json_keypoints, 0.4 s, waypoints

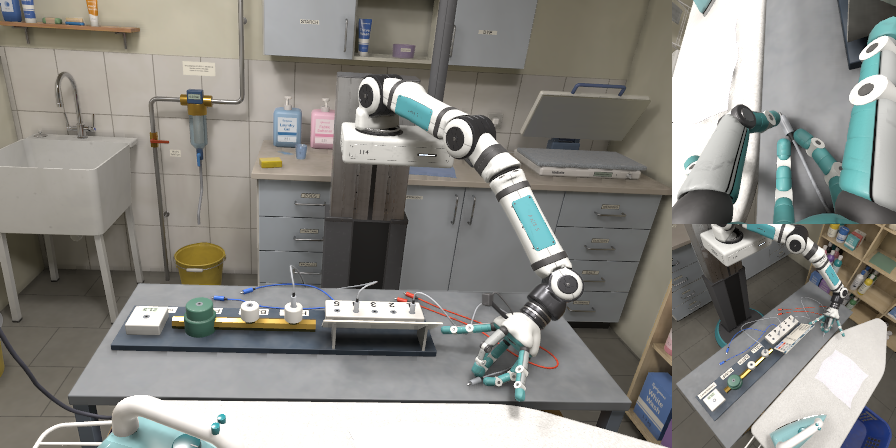R 722 181 26, 33 -68 -66, -29 59 -75, 26, tips 0 -21 147, 111 -36 130, 12 17 147, -12 17 147, -110 -35 132. Base. Camera 1527 -186 706, -91 5 -40, 3 100 6
{"arm": {"points": [682.5, 262.8, 104.7, 728.8, 168.0, 43.0, 715.6, 194.9, 8.7], "thumb": [0.0, -20.7, 146.9], "index": [111.4, -36.4, 130.5], "middle": [11.9, 17.0, 146.9], "ring": [-12.4, 16.8, 146.9], "little": [-109.7, -35.4, 132.2]}, "base": [0.0, 0.0, 0.000]}

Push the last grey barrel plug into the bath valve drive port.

{"arm": {"points": [682.4, 260.8, 96.7, 727.1, 169.3, 30.9, 717.1, 189.6, 4.9], "thumb": [0.0, -14.7, 146.9], "index": [112.4, -36.4, 129.4], "middle": [8.7, 12.0, 146.7], "ring": [-9.1, 11.9, 146.7], "little": [-113.2, -36.4, 128.6]}, "base": [-0.5, -0.2, 0.000]}
